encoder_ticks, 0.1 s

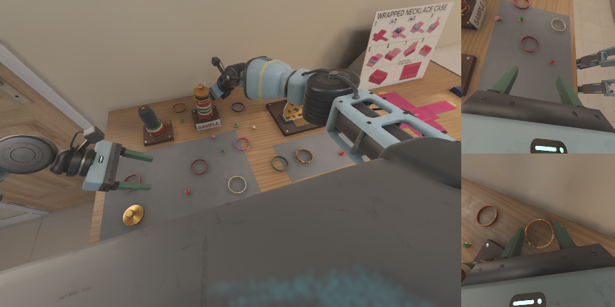R joints 103 15 -100 44 -77 29 -16, 769 -98 869, 57 43 -70, 61 -79 1, 58. L joints 108 63 -98 120 117 -47 126, 406 153 935, -6 -70 -71, -100 8 0, 78. Torso joints 432. Base. Camera 166 -19 1327, 50 -15 -85, -28 -96 0
3220,2215,916,2544,1170,2382,1867,58,3277,2769,928,3410,3375,1511,3477,78,432,0,0,2048

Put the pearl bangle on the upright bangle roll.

3279,2272,878,2643,1165,2393,1926,48,3271,2767,926,3406,3375,1514,3473,78,434,0,0,2048
